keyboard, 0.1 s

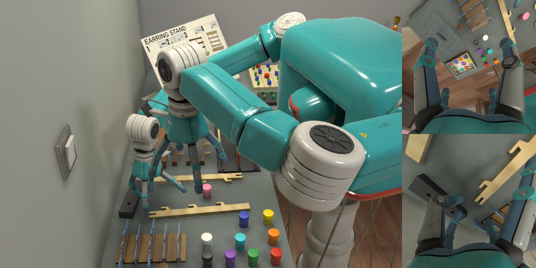R -167 750 875, -1 100 -1, -6 -1 -100, 68, tips 0 -22 123, 98 0 107, 0 60 123, -27 0 123. L -39 483 645, 0 100 0, -28 0 96, 126, tips 0 73 123, 73 0 123, 0 -73 123, -73 0 123. Base. Camera 812, -2 54 84, 100 3 0

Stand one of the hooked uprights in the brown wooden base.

R> d2 f9 w1
